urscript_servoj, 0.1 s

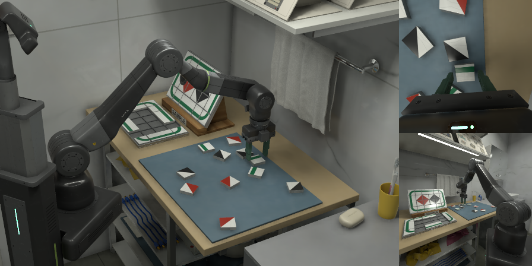R joints 43 56 54 0 70 -95, 489 -495 39, 0 0 -100, 78 -62 0, 58. Torso joints 347. Base. Camera -1330 -1089 1215, 79 36 -50, 42 -91 2
servoj([0.7581, 0.9724, 0.9389, 0.0028, 1.2284, -1.6592])
rq_move(120)
set_torso([0.347])
set_base([0.000, 0.000, 0.0000])

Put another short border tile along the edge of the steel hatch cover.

servoj([0.7572, 0.9801, 0.9456, 0.0019, 1.2122, -1.6600])
